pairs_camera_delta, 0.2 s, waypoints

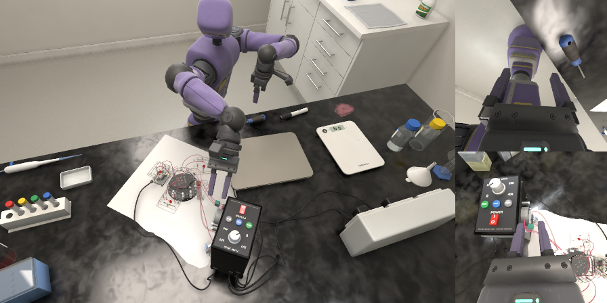R -24 98 658, -20 98 -2, -98 -20 9, 22. L 126 -226 1072, -5 59 80, -46 70 -54, 68. Camera 791, 5 -59 -80

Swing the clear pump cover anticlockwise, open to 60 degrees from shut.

R: position x=-3 y=+11 z=+5 rotation rx=+0.0 ry=+0.0 rz=+0.0 | L: position x=+0 y=+0 z=+0 rotation rx=-0.1 ry=+0.0 rz=+0.0
